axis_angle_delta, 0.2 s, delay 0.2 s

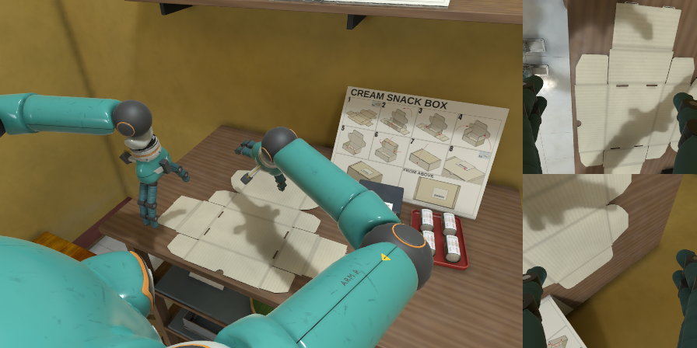R 633 -8 164, 55 45 -70, 9 80 59, 126, tips 0 -75 146, 12 74 147, -12 74 147. L 450 154 151, 16 0 -99, 99 0 16, 126, tips 0 75 145, 12 -74 147, -12 -74 147. Base. Camera -14 -330 676, 72 36 -59, 42 -91 -4

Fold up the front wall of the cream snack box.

right position: -1.8 -2.1 -3.6; rotation: -0.86 0.46 0.20 22.5; thumb: 0.0 0.0 0.0; index: 0.0 0.0 0.0; middle: 0.0 0.0 0.0
left position: 0.0 0.0 0.1; rotation: -0.23 -0.97 -0.05 0.1
base: 0.0 0.0 0.0
